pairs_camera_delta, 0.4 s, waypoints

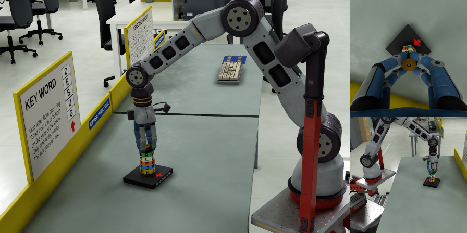R -96 98 1796, 5 93 37, 31 34 -89, 5, tips 19 -10 147, 18 11 147, -18 14 147, -18 -12 147. Base. Camera 883, -5 -93 -38

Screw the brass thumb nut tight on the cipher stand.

position x=+0 y=+0 z=+0 rotation rx=+2.8 ry=+48.6 rz=+19.5 grip=-5 thumb thumb_x=+0 thumb_y=+4 thumb_z=+0 index index_x=+0 index_y=-6 index_z=-1 middle middle_x=+0 middle_y=-1 middle_z=-1 ring ring_x=+0 ring_y=+5 ring_z=-1 | base forward=+0 left=+0 turn_left=+0.0
